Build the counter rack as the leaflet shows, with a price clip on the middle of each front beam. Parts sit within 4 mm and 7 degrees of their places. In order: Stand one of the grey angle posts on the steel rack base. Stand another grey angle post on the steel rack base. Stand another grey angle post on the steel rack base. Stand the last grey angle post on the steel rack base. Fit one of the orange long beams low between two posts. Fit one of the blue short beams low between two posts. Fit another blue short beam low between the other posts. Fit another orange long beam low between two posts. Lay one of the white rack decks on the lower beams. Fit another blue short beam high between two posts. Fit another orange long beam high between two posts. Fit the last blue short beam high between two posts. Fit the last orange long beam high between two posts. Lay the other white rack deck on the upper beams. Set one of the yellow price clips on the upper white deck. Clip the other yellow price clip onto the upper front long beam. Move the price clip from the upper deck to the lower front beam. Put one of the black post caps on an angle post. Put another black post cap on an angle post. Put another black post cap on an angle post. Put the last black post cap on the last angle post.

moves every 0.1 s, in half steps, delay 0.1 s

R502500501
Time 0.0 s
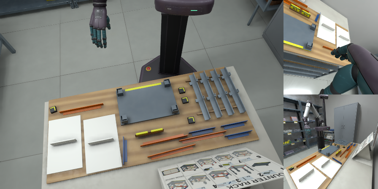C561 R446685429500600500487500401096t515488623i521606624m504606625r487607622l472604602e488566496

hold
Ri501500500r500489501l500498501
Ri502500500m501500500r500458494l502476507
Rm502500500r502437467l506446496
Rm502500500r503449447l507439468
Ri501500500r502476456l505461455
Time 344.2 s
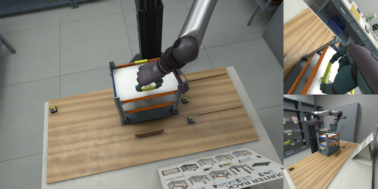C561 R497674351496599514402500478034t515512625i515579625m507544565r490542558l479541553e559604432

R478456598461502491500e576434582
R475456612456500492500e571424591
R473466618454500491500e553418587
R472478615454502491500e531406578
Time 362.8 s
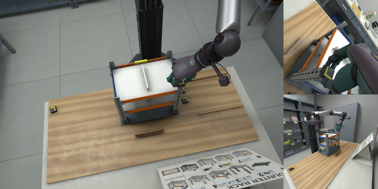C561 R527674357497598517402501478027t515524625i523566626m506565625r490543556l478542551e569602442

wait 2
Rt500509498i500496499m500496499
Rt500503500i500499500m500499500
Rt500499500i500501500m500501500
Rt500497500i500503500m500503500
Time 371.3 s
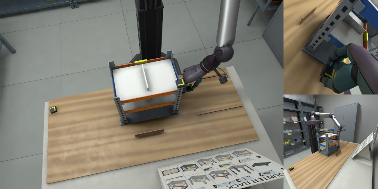C561 R546715380500600499402500480026t515526624i524567625m506567625r490542556l478542551e581606459

R520376553
R520376553
R521378551
R521382551
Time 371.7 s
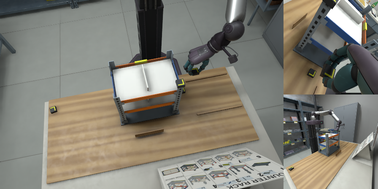C561 R550696388500600499402500481026t515526624i524567625m506567625r490542556l478542551e584594468

R518392548
R514402545
R512412546
R505420548
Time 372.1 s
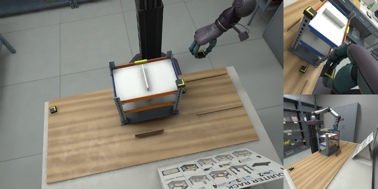C561 R554675397500600500402500481026t515526624i524567625m506567625r490542556l478542551e583576482

R483442556499502502500
R458466551
R428486531e492480516
R409494501e491486482
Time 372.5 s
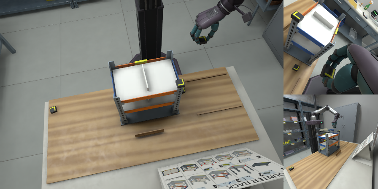C561 R552666405500600499402499482026t515526624i524567625m506567625r490542556l478542551e582570489

R391498474502502501500e489492452
R383500459
R383502452
R394506456
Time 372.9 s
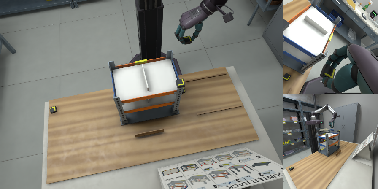C561 R535665402499600500402499482026t515526624i524567625m506567625r490542556l478542551e580567483

R426524469
R457540483
R483534494
R492518499
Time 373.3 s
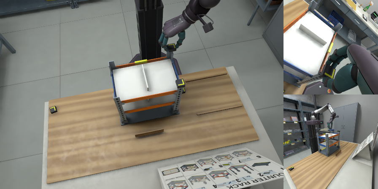C561 R520670396499600501402499482026t515526624i524567625m506567625r490542556l478542551e577570470

hold
hold
hold
R497502501
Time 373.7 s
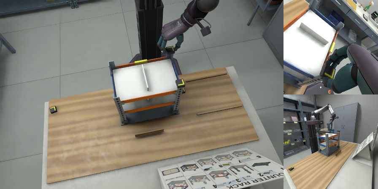C561 R520672396499600500402499482026t515526624i524567625m506567625r490542556l478542551e577570470

R497504501500498500500
R497510501
R497514501
R497512501
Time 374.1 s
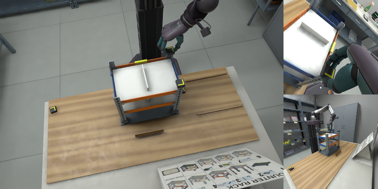C561 R520673396499600500402499482026t515526624i524567625m506567625r490542556l478542551e577571469

hold
hold
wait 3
R497508501
R497516501
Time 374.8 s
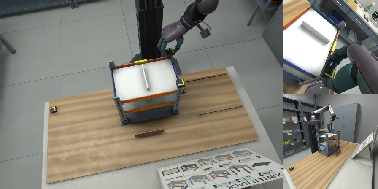C561 R520674396499600500402499482026t515526624i524567625m506567625r490542556l478542551e577572469

hold
hold
R497502503
hold
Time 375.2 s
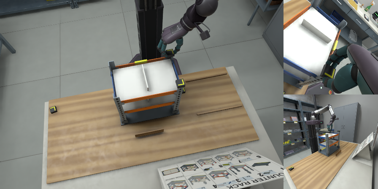C561 R520676396499600500402499481026t515526624i524567625m506567625r490542556l478542551e578573468

hold
Rt501507499i500496500m500497499
Rt500501500i500500501m500499500
Rt500498500i500502500m500502500
Rt500496500i500504499m500504500
Rt500493500i500508499m500508500r500499502l500499501
Rr500497503l500500503
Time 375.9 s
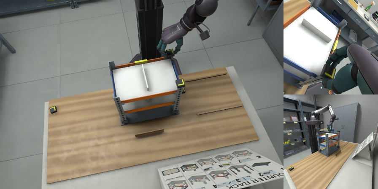C561 R520676396499600500402499482032t515523624i524570625m506570625r490542556l478542551e578573468

Rt500497500m500504500r500498506l500499503
Ri500501500r500499504l501498506
R497486501r500500503
R497468501r500500502l500500503
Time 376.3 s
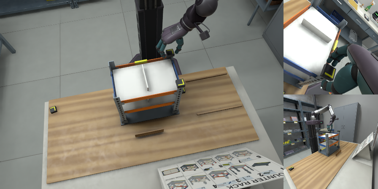C561 R520676396499600500402499482042t515518624i524575625m506576625r490540562l479539557e578573468

R497454501r500500502l500500502
R497450501r500500502
R497454501r500500502
R497458501r500500502
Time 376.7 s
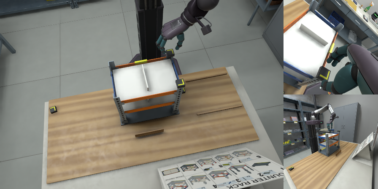C561 R520669395499600500402499481042t515518624i524575625m506576625r490540564l478539559e577569470

R497468503
R497480503
hold
hold
